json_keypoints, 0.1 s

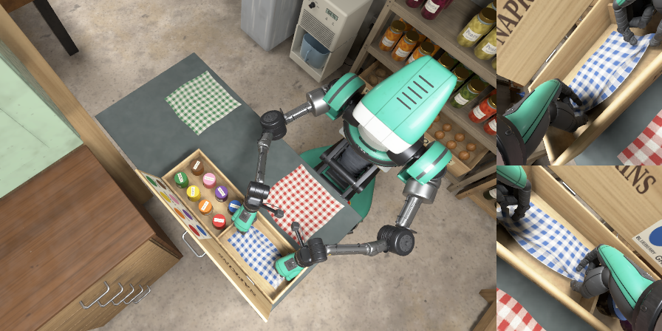R 707 -94 30, -14 6 -99, 98 16 -13, 11, tips 15 28 124, 15 65 125, 7 43 74, -10 41 64, -22 39 58. L 705 96 27, -13 3 -99, -96 26 13, 11, tips 15 -29 124, 15 -66 126, 7 -44 74, -10 -41 64, -21 -40 58. Base. Camera 915 39 1264, -29 -24 -93, -73 68 5
{"right": {"points": [723.9, -101.9, 149.0, 692.1, -96.6, 32.4, 722.4, -91.6, 28.5], "thumb": [15.0, 28.2, 124.3], "index": [15.3, 65.1, 125.3], "middle": [6.6, 43.4, 74.1], "ring": [-10.0, 40.6, 63.6], "little": [-21.7, 38.8, 57.6]}, "left": {"points": [720.7, 92.4, 146.4, 690.7, 99.9, 29.4, 720.2, 92.0, 25.4], "thumb": [15.0, -28.7, 124.5], "index": [14.8, -65.6, 125.7], "middle": [6.7, -43.6, 73.7], "ring": [-9.7, -40.5, 63.7], "little": [-21.4, -39.6, 57.8]}, "base": [0.0, 0.0, 0.000]}

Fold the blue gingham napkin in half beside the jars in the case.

{"right": {"points": [723.2, -101.7, 150.9, 691.4, -96.0, 34.4, 720.8, -91.1, 30.5], "thumb": [14.9, 29.1, 124.4], "index": [15.3, 65.3, 125.4], "middle": [6.6, 43.6, 74.6], "ring": [-10.0, 40.6, 64.9], "little": [-20.7, 38.8, 62.7]}, "left": {"points": [720.1, 91.9, 150.4, 689.9, 99.5, 33.5, 719.7, 91.5, 29.4], "thumb": [15.4, -28.4, 124.8], "index": [14.6, -65.5, 125.7], "middle": [6.6, -43.6, 73.1], "ring": [-9.7, -40.5, 65.7], "little": [-21.1, -39.6, 58.7]}}
